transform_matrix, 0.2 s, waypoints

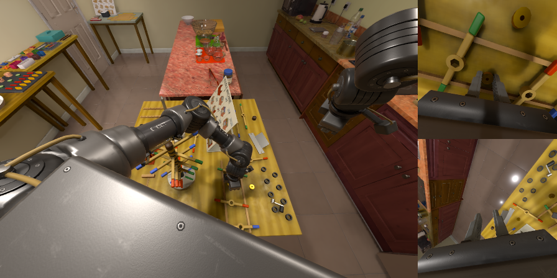R 547 -223 419, 41 -29 -86, -81 32 -49, 26. L 387 12 15, 0 0 -100, -88 -47 0, 24. Base. Head 22 54. Camera 118 27 760, 55 22 -81, 37 -93 0
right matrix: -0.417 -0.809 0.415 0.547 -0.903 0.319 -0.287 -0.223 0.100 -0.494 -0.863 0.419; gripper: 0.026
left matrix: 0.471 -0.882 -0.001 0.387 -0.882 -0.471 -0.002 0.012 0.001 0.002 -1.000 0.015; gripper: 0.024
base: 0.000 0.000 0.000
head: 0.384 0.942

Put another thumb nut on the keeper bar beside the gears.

right matrix: -0.417 -0.807 0.418 0.547 -0.904 0.321 -0.282 -0.222 0.093 -0.496 -0.863 0.419
left matrix: 0.676 -0.737 0.001 0.387 -0.737 -0.676 -0.004 0.018 0.004 0.002 -1.000 0.087; gripper: 0.000
head: 0.383 0.942
